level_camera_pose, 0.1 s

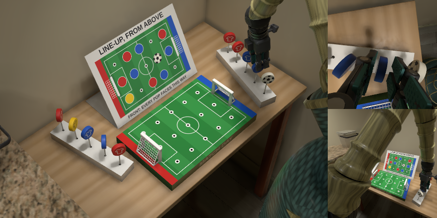R 361 1317 1354, 18 98 5, 30 0 -95, 29. Camera 1462, 0 76 65, 100 0 0
R590829589518598505530500405029

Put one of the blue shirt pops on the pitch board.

R590834588518598506530500405029
